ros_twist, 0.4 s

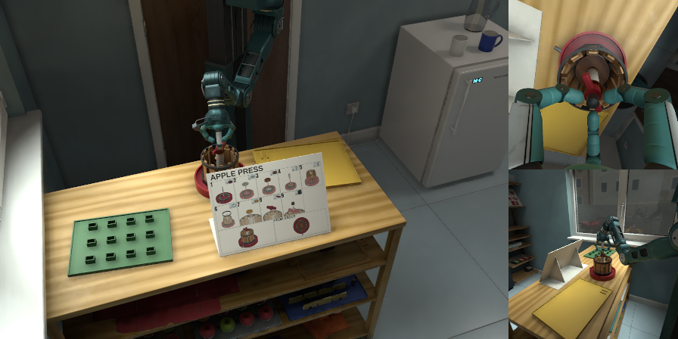R 152 -544 195, -1 0 -100, -58 81 1, 33, tips 0 -25 136, 21 12 136, -21 12 137. Base. Camera 965 -1781 1344, -36 67 -65, 88 47 -1

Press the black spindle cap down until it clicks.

twist: {linear: {x: 0.004, y: 0.001, z: 0.034}, angular: {x: 0.00, y: 0.00, z: 0.00}}
gripper: {position: 0.033}
thumb: {thumb_x: 0.000, thumb_y: 0.000, thumb_z: 0.000}
index: {index_x: 0.000, index_y: 0.000, index_z: 0.000}
middle: {middle_x: 0.000, middle_y: 0.000, middle_z: 0.000}
cmd_vel: {linear: {x: 0.000, y: 0.000}, angular: {z: 0.000}}
